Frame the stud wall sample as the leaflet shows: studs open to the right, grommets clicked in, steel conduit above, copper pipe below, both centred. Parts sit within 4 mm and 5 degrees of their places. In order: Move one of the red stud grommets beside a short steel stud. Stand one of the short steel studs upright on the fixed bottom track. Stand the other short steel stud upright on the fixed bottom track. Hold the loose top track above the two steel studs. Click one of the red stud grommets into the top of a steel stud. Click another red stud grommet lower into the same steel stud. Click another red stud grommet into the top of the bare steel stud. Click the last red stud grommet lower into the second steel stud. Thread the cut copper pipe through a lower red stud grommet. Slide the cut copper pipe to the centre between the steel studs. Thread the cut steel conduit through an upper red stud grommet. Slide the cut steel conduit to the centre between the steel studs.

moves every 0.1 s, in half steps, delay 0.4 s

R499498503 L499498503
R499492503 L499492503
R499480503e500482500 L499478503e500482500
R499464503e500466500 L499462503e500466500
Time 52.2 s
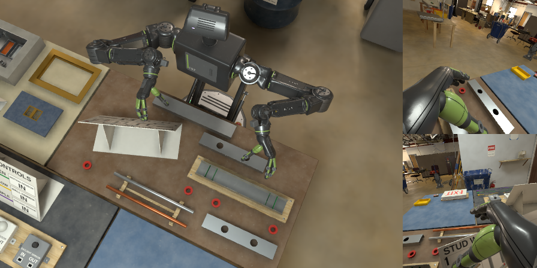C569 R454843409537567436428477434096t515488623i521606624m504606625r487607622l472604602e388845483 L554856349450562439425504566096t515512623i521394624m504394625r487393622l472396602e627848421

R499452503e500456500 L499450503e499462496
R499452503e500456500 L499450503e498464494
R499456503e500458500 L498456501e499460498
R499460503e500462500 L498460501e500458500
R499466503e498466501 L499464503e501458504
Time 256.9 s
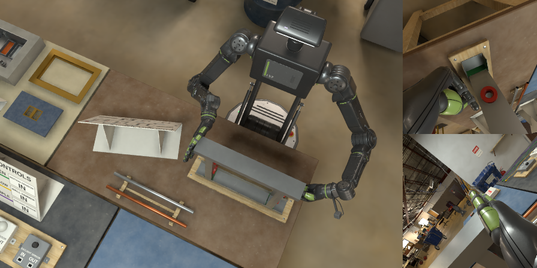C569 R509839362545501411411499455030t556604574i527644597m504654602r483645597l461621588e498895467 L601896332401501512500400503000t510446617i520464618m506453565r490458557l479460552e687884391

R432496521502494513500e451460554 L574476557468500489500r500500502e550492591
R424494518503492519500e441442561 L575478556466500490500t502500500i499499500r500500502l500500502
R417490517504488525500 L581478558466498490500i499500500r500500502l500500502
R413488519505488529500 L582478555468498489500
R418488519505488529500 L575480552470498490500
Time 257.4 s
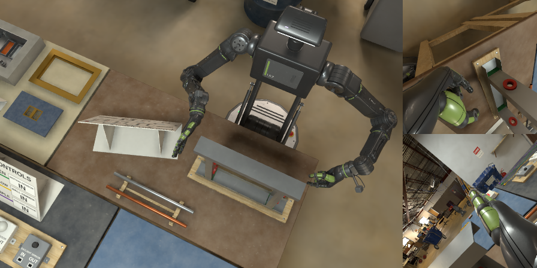C569 R495838368547504412412496453030t556604574i527644597m504654602r483645597l461621588e487889479 L624890347401514507489407534021t513478624i517429626m506456574r490459563l479461557e708878414

R425492515505488527500 L569484548473498491500t501499501i499501500r500501501
R432496521503490528500 L574484548471498492500
R446504530502490530500 L580482552470498493500
R467514541500488531500 L574482550471498492500
R488524551498488532500 L565484545474500493500
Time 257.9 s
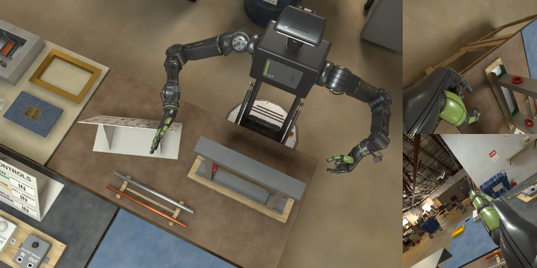C569 R475837372554519418421478443030t556604574i527644597m504654602r483645597l461621588e474869493 L643885360403525500480421557021t514478624i516429626m506456574r490459565l478461559e710884437

R510534560497488530500 L548490532482500496500
R528540564497488529500 L530496519489498496500
R540544565496490527500 L515498508493500499500
R548548568494488528500
R549550570495488530500
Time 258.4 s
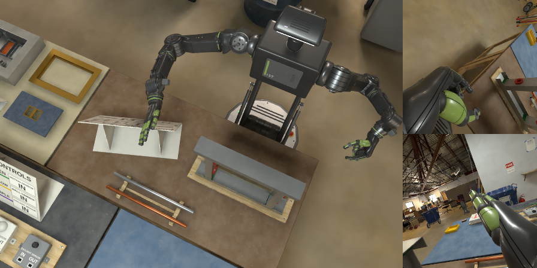C569 R465841383554535423436458436030t556604574i527644597m504654602r483645597l461621588e473862502 L662880372406532490472440575020t515477625i515429626m506456574r490460566l478461559e702889460

R549552574495488530500 L501498497
R550556578495488530500
R550554578495488530500
R550554578496488531500
R552556577496488531500e588552536
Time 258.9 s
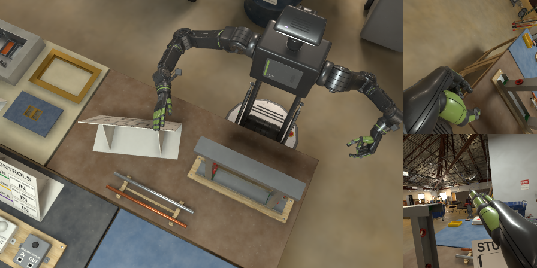C569 R476854402550545426457440433030t556604574i527644597m504654602r483645597l461621588e482873519 L665880374406532489472444578020t515477625i515429626m506456574r490460566l478461559e699890464

R549552571495488530500e586540533 L499500498
R543546563495488525500e576530527
R534538550496490520500
R522526531499492512500
R513516516501496506500
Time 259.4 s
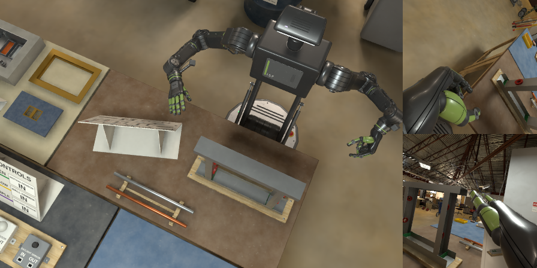C569 R490869424543555428483427434030t556604574i527644597m504654602r483645597l461621588e505891530 L665880374406532489472444578020t515477625i515429626m506456574r490460566l478461559e699890464

hold
hold
R499500498500498500500
hold
R499498498500500500500
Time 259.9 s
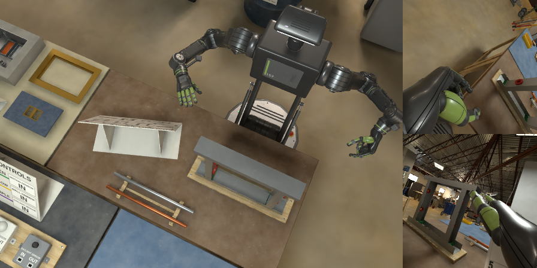C569 R496877435539558429497423436030t556604574i527644597m504654602r483645597l461621588e520896535 L665880374406532489472444578020t515477625i515429626m506456574r490460566l478461559e699890464

hold
hold
R499500494 L499500494
hold
hold
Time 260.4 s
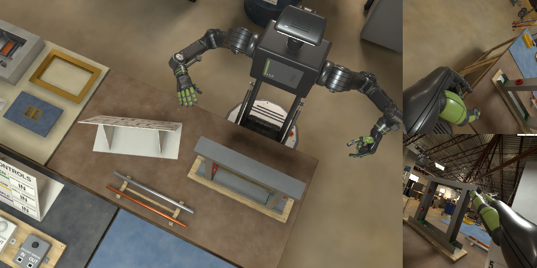C569 R496877435540558429498423436030t556604574i527644597m504654602r483645597l461621588e520896535 L665880374406532489472444578020t515477625i515429626m506456574r490460566l478461559e699890464

L499500498
R499500498 L499500498
hold
Le492510493
Le477532476
L501500497e464544464
Le461546459
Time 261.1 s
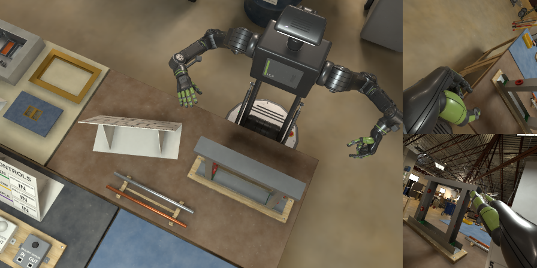C569 R496877434540558429498423436030t556604574i527644597m504654602r483645597l461621588e520896535 L665880374406532489472444578020t515477625i515429626m506456574r490460566l478461559e699890463

L502500499502498499500e461542455
Le460540451
Le459534449
Le467526456
hold
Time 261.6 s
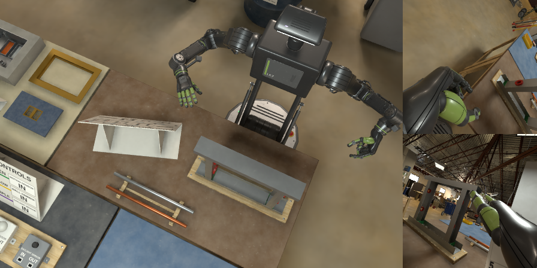C569 R496877434540558429498423436030t556604574i527644597m504654602r483645597l461621588e520896535 L665880374406532489472444578020t515477625i515429626m506456574r490460566l478461559e690901454

hold
hold
B500499500
B501495499
B503489497
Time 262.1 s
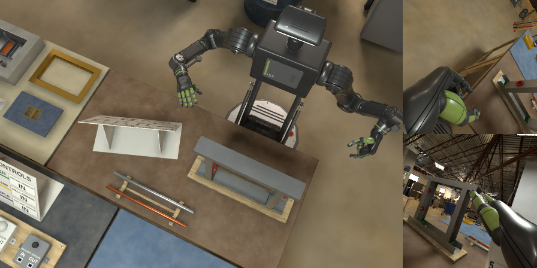C569 R496877434540558429498423436030t556604574i527644597m504654602r483645597l461621588e520896535 L665880374406532489472443577020t515477625i515429626m506456574r490460566l478461559e684907445

L495498498499500498500 B505481494
L493496499 B507474492
B509467491
B511461489
B512456487
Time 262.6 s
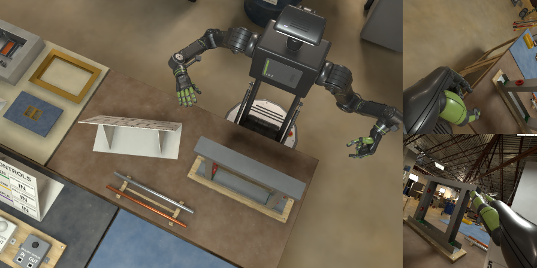C569 R495877435539558429498423436030t556604574i527644597m504654602r483645597l461621588e518896536 L664881374406532489472443577020t515477625i515429626m506456574r490460566l478461559e681907446

B513451486
B514446485
B515442484
B516439482
B516437482
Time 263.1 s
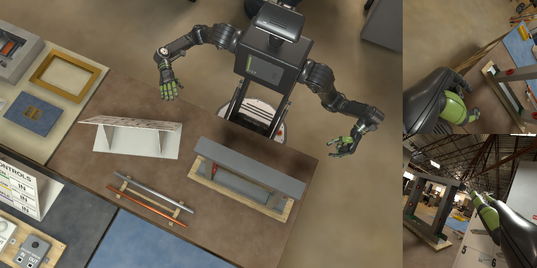C569 R473877443537558427495423436030t556604574i527644597m504654602r483645597l461621588e501896543 L640880376406532493475444579020t515477625i515429626m506456574r490460566l478461559e661906447

B517435482
B517433481
B517433481
B517435481
B517436482
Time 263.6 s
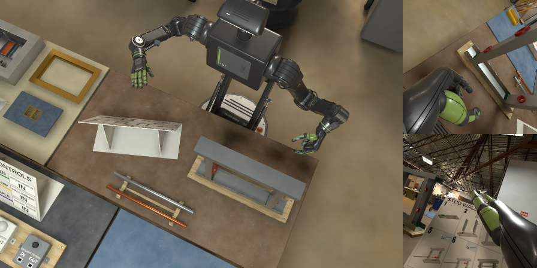C569 R435877461531558425490423436030t556604574i527644597m504654602r483645597l461621588e467896561 L596880382405532500480444580020t515477625i515429626m506456574r490460566l478461559e619906452

B516439483
B515441483
B514445484
B513450486
B512455487
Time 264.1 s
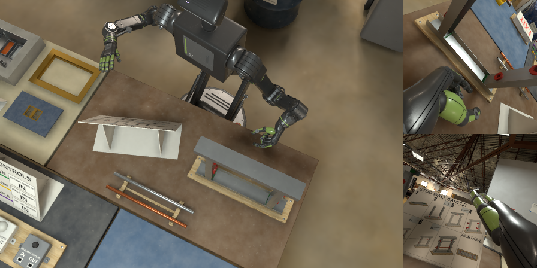C569 R398877482526558423486423437030t556604574i527644597m504654602r483645597l461621588e437896579 L553880391406533506486444581020t515477625i515429626m506456574r490460566l478461559e581906459

B511460488
B509467491
B507474493
B505480494
B504487496
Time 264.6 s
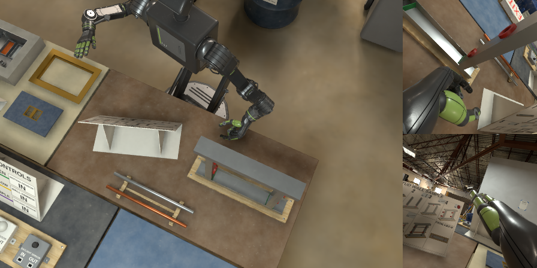C569 R370877500522558422482423438030t556604574i527644597m504654602r483645597l461621588e416896593 L520880401406533512491444582020t515477625i515429626m506456574r490460566l478461559e553906467

hold
hold
hold
hold
hold
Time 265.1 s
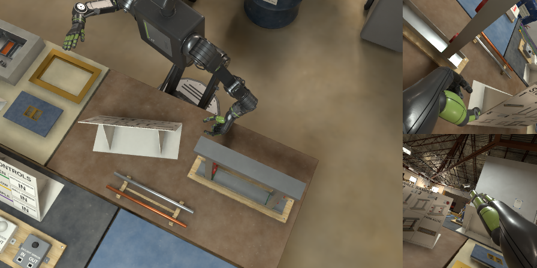C569 R359877508520558421481423439030t556604574i527644597m504654602r483645597l461621588e409896599 L506880405406533514493444582020t515477625i515429626m506456574r490460566l478461559e543906470

hold
hold
hold
hold
E505501
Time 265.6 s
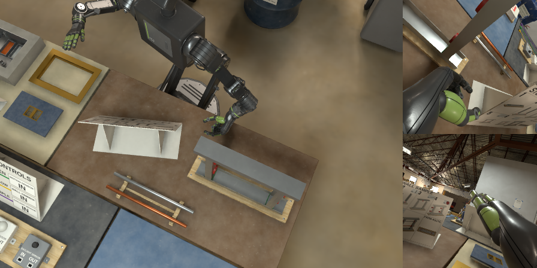C569 R360877508520558421481423439030t556604574i527644597m504654602r483645597l461621588e409896599 L507880405406532514493444582020t515477625i515429626m506456574r490460566l478461559e544906470

E524502
E554503
E588504
E616505
E634506
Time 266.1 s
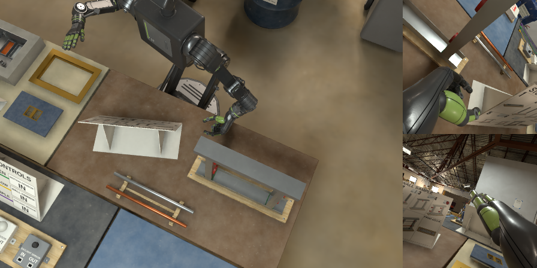C569 R360877508520558421481423439030t556604574i527644597m504654602r483645597l461621588e409896599 L507880405406532514493444582020t515477625i515429626m506456574r490460566l478461559e544906470

E639507
E630507
E608505
E575504
hold
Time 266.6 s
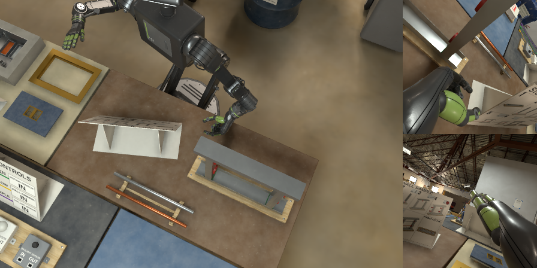C569 R360877508520558421481423439030t556604574i527644597m504654602r483645597l461621588e409896599 L507880405406532514493444582020t515477625i515429626m506456574r490460566l478461559e544906470

hold
hold
hold
hold
hold
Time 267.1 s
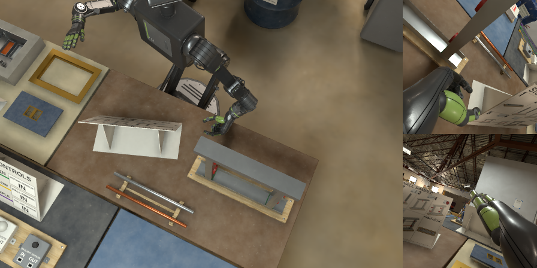C569 R360877508520558421481423439030t556604574i527644597m504654602r483645597l461621588e409896599 L507880405406532514493444582020t515477625i515429626m506456574r490460566l478461559e544906470

hold
L490500493496502499500e504498501
L480502483492504498500e510494501
L465504472487506494500e521488500
L452504459482508492500e525484493
L438506451475510492500e510492474
L428508441470512490500e490502459
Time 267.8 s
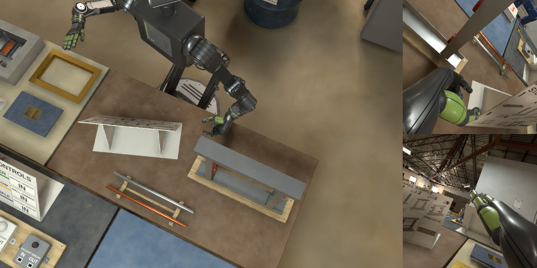C569 R360877508520558421481423439030t556604574i527644597m504654602r483645597l461621588e409896599 L505881404407534514494446584020t515477625i515429626m506456574r490460566l478461559e545906470

L425510438468512490500e480504450
L423508438468512490500e477504448
L425508438468512488500e473502445
L425508438468512488500
L425508438468512490500
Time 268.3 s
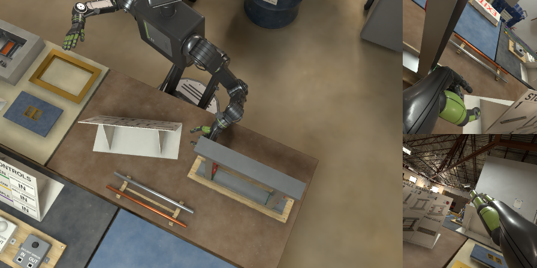C569 R360877508520558421481423439030t556604574i527644597m504654602r483645597l461621588e409896599 L490883392411544515499465594020t515477625i515429626m506456574r490460566l478461559e547904464

L425508438470512490500
L425508440470512490500
L427508439468512490500
L430510438468510488500
L432514436471510486500
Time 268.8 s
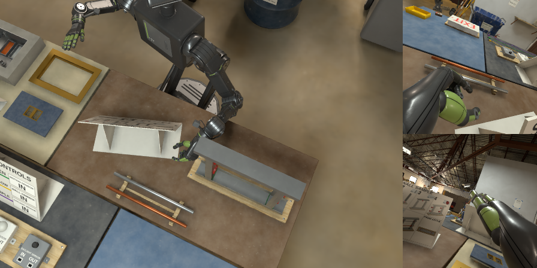C569 R359877508520558421481423439030t556604574i527644597m504654602r483645597l461621588e409896599 L468887373419558511511496599020t515477625i515429626m506456574r490460566l478461559e538904446

L442518433471510486500
L452524428473510485500
L462530423476508482500
L472536417480508479500
L481542414482506477500
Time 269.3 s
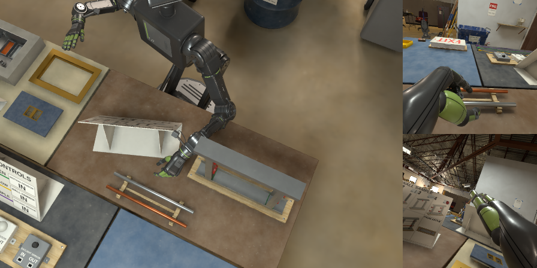C569 R359877507520558421481423439030t556604574i527644597m504654602r483645597l461621588e409896599 L450891358427568503523519595020t515477625i515429626m506456574r490460566l478461559e531901434

L488544414484504478500
L491540424486504479500
L494534435487504481500
L496524455490502486500
L498512474494500492500
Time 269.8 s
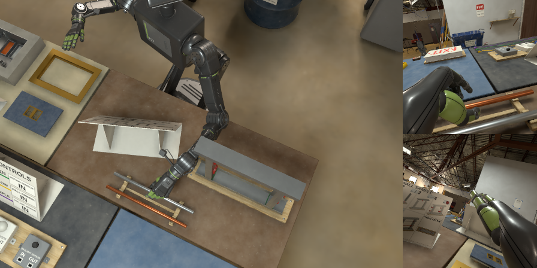C569 R359877507520558421481424439030t556604574i527644597m504654602r483645597l461621588e409896599 L442902336441581495536532588020t515477625i515429626m506456574r490460566l478461559e521894421

L499504489497500497500
hold
L500498500
hold
L499500502
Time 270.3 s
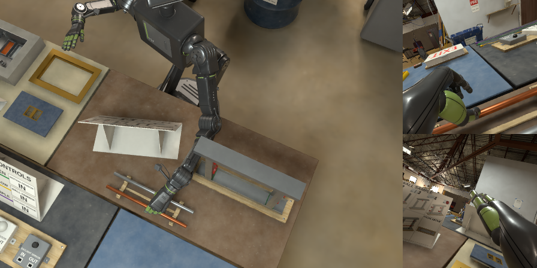C569 R359877507520558421481424438030t556604574i527644597m504654602r483645597l461621588e409896599 L441910323452587490543534584020t515477625i515429626m506456574r490460566l478461559e512887413

L493510502
L484522503497500501500
L484530503
L491532501
L496524501
L499514502
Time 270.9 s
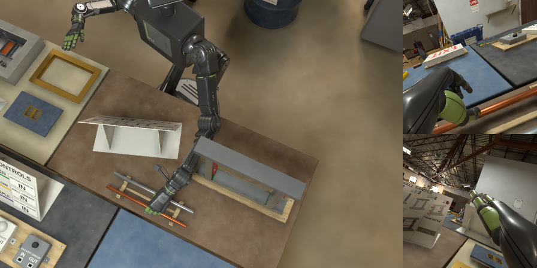C569 R359877507520558421481424439030t556604574i527644597m504654602r483645597l461621588e409896599 L440912323452587489543534583020t515477625i515429626m506456574r490460566l478461559e511887413

hold
L502500501
Li500507500
hold
Li500507500
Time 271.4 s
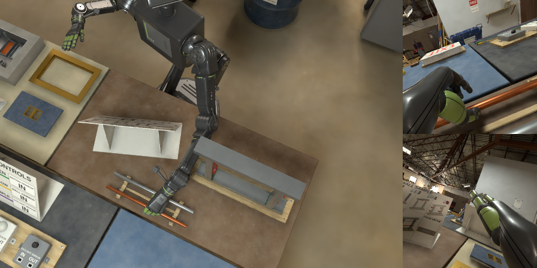C569 R359877507520558421481424439030t556604574i527644597m504654602r483645597l461621588e409896599 L438919323452587488543535583020t515477625i515429626m506456574r490460566l478461559e508889414

Li500508500
Li500507500
Lt500499500i501508500
Li501508500
Li501508499
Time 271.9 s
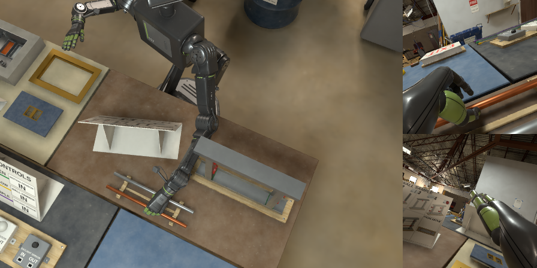C569 R359877507520558421481424439030t556604574i527644597m504654602r483645597l461621588e409896599 L438919323452587488543535583016t515477625i516436626m506456574r490460566l478461559e508889414

Lt500492498i501507497m500501499r500500499
Lt500491498i501506497m500501498r500499498l501500498
Lt500489498i501506498m500500497r500500497
Li500503499m500500497r500500498
Lt500495499i500503499r500500498l500500498
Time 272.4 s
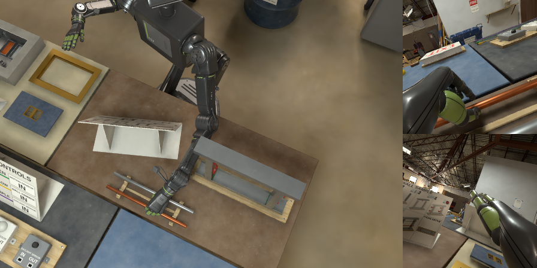C569 R359877507520558421481424439030t556604574i527644597m504654602r483645597l461621588e409896599 L438919323452587488543535583008t515476624i517449625m506456574r490460566l478461559e508889414

Lt500495499i500503499m500500498r500499498
Lt501494499i501503499m500500498l500500498
Lt501493498i501504498m500500498r500499498
Lt501492498i501505498m500500498l500499499
Lt500501500i499496501m500500497r500500497l500499498
Lt499502501i498494502m500500506r500501505l500501504
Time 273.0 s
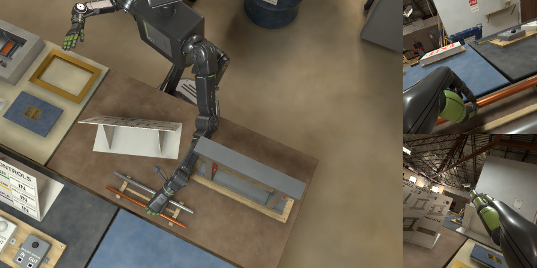C569 R359877507520558421481423439030t556604574i527644597m504654602r483645597l461621588e409896599 L438919323452587488543535583000t515468623i518455623m506456570r490459562l479460556e508889414

Lt500498500i499497501m500500506r500501505
Lt500493499i500503499m500500504r500500503l500501503
Lt500490498i501507498m500500498r499499498l500499499
Lt500490497i501507497r500500497l501499497
Lt500495499i500502499m500500497r500500497
Lt500499500i500498500m500500497r500500497l501499498
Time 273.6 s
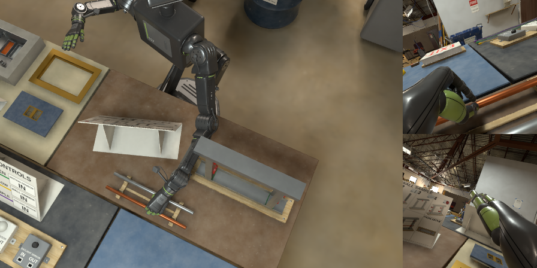C569 R359877507520558421481424439030t556604574i527644597m504654602r483645597l461621588e409896599 L438919323452587488543535583000t515468624i517451624m506457572r490460564l479461558e508889414

Lt500500501i500496501m500500504r500500504l500501503
Lt500497500i500500501m500500503r500500503l500501502
Lt500493498i500504499m500500502r500500502l500500501
Lt501491497i501508497m500500498r500499498l500499498
Lt501490497i502508497m500500497r500500497
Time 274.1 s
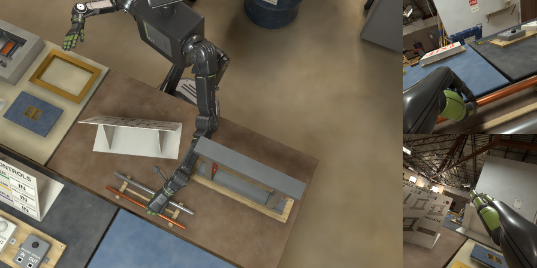C569 R359877507520558421481424439030t556604574i527644597m504654602r483645597l461621588e409896599 L438919323452587488543535583000t515465624i517452624m506457569r490459561l479460555e508889414

Lt500498499i500500499m500500497r500500497l500500498
Li500499500l500500498
Lt500502500i499494501m501500500r499500500l501500500
Lt500508501i498485502m500500503r500500502l500500502
Lt500512501i498480501m500500505r500500505l500500502
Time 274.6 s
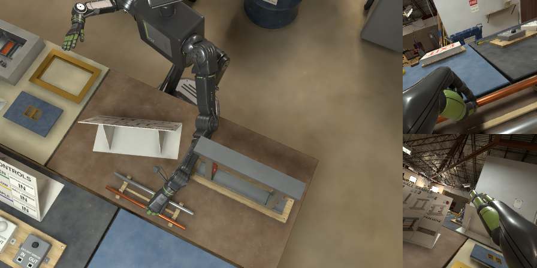C569 R359877507520558421481424439030t556604574i527644597m504654602r483645597l461621588e409896599 L438919323452587488543535583000t515464624i518453624m506457570r490459562l479460556e508889414

Li498483501l500500502
Li499490500r500501503l500500502
Lm500500501r500500502
Lr500500501
Ll501500501
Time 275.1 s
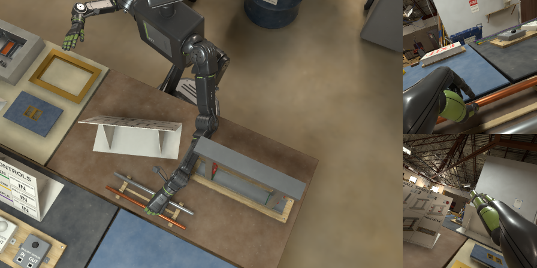C569 R359877507520558421481424439030t556604574i527644597m504654602r483645597l461621588e409896599 L438919323452587488543535583007t515470624i516440626m506457572r490459563l478460556e508889414

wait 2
L504502499l500501501
L509506497499502497500
L510510495
L506514496499502497500
L499514497
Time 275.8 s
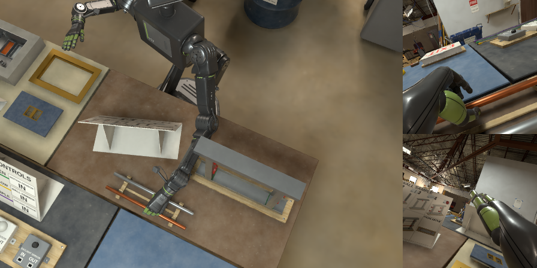C569 R359877507520558421481424439030t556604574i527644597m504654602r483645597l461621588e409896599 L438919323452587488543535583019t515477625i515430626m506457574r490460566l479460559e508889414

L494510498
hold
L499500502
hold
Lt500494500i500506500
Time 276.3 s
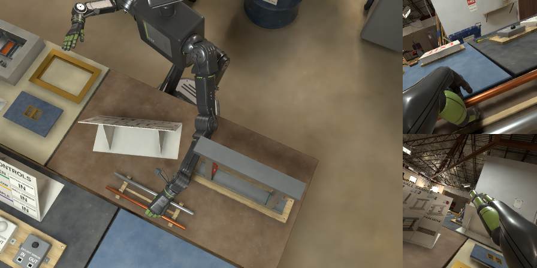C569 R359877507520558421481424439030t556604574i527644597m504654602r483645597l461621588e409896599 L439923322454588488545535582019t515477625i515430626m506457574r490460566l479461560e507889413

hold
Li500506500
Lt499495500i500506500
Lt499496500i500506500
Lt500495500i501506500
Lt500501500i501506500
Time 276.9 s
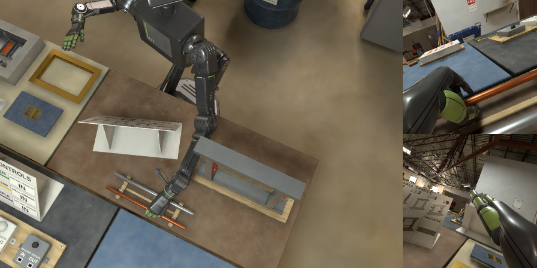C569 R359877507520558421481424439030t556604574i527644597m504654602r483645597l461621588e409896599 L439924322454588488545535582011t515472625i515435626m506457574r490460566l479461560e507889413

Li501506500
Li500506500
Lt500496499i500504499
Lt501487497i501510496m500500499r500500498l500500499
Lt502483495i503514493m500500497r500500497l501500497
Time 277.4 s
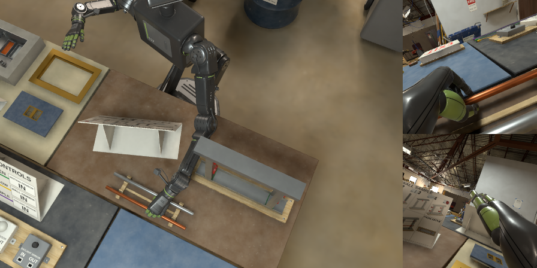C569 R359877507520558421481424439030t556604574i527644597m504654602r483645597l461621588e409896599 L439924322454588488545535582005t515470625i516443626m506457574r490460566l479461560e507889413

Lt501482495i502512494
Lm500500497r500500497l501499497
Lt502484495i502511495m500500497r500500497l501499497
Li502512495m500500497
Lm500500497r500500497l500500498
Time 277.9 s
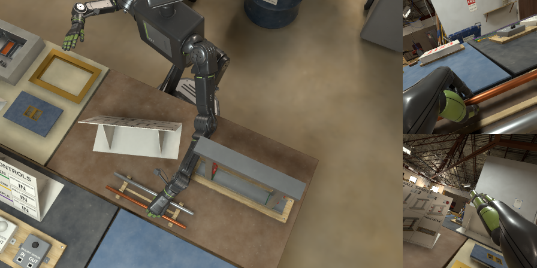C569 R359877507520558421481424438030t556604574i527644597m504654602r483645597l461621588e409896599 L439924322454588489545535582001t515469624i517448625m506457572r490460564l479461557e507889413

Lm500500497r500500497l500500498
Lm500500497l500500498
L501494503m500500497r500499497l500499498
L503492503
L503494503m500499498r499499498l500499499
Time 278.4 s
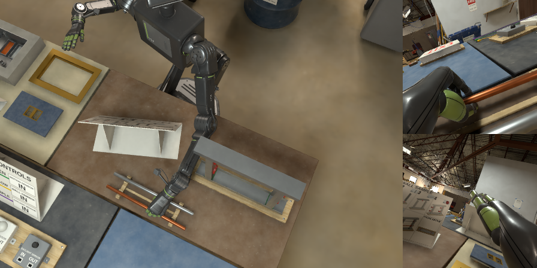C569 R359877507520558421481424438030t556604574i527644597m504654602r483645597l461621588e409896599 L439924322454588488545535582000t515466624i516447625m506457568r491460560l479460554e507889413

hold
hold
L499490502m500499499r500498499l500499499
L501480503
L501466503
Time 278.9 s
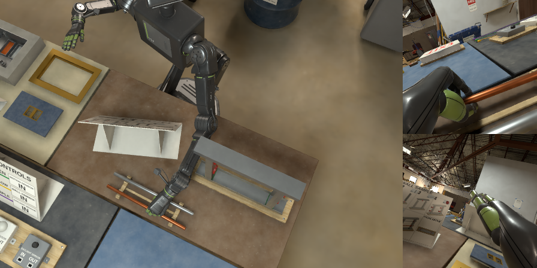C569 R359877507520558421481424438030t556604574i527644597m504654602r483645597l461621588e409896599 L439923322454588488545535582000t515466624i516447625m506456564r490459557l479459552e507889413

L503454503
L502438507t502487496i502512495
L502428513496498499500t502484495i502514494
L503422524492498498500t503482494i503516493
L503418537490498499500t503480492i504517491
